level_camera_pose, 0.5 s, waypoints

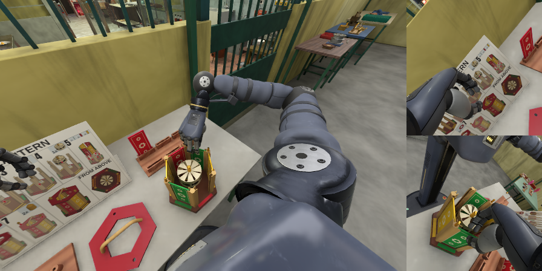R -23 406 299, -1 100 -5, -37 -5 -93, 14, tips 15 32 124, 24 61 126, 7 61 125, -10 40 64, -22 40 58. L -446 323 140, 1 100 0, 40 0 -91, 19, tips 15 -30 124, 23 -64 125, 6 -65 125, -10 -40 66, -21 -39 59. Base. Camera 596, 0 75 66, 100 0 0
R494601325499600495463495407014t500500500i500500500m500500500r500500500l500500500 L388581285501600500540500409019t500500500i500500500m500500500r500500500l500500500 B500500500

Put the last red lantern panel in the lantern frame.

R494597325499600495463495407013r500500502l501500501 L405582311501600499552499415016t500497499i500503500m500502500
